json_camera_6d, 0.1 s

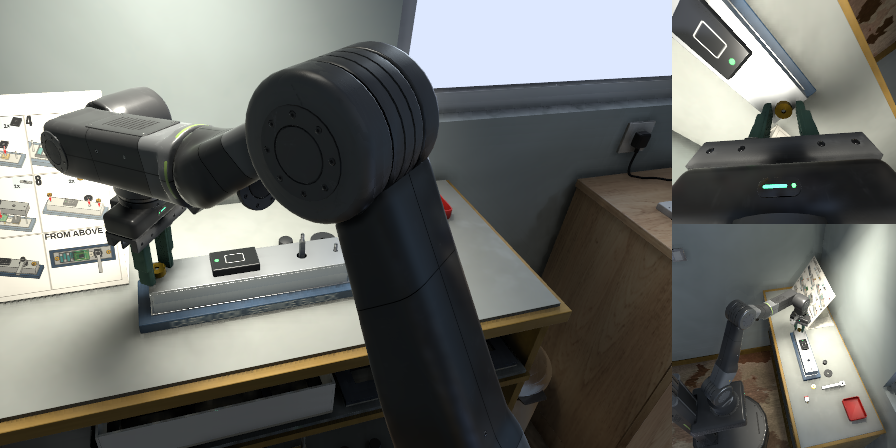R -258 63 746, -7 81 58, -33 53 -78, 33. Base. Camera 587, 7 -81 -58
{"arm": {"position": [-0.258, 0.063, 0.746], "rotation": [0.942, 0.243, -0.230, -0.328, 0.527, -0.785], "gripper": 0.033}, "base": [0.000, 0.000, 0.000]}

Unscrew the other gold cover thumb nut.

{"arm": {"position": [-0.258, 0.063, 0.747], "rotation": [0.929, 0.267, -0.258, -0.363, 0.513, -0.777], "gripper": 0.033}, "base": [0.000, 0.000, 0.000]}
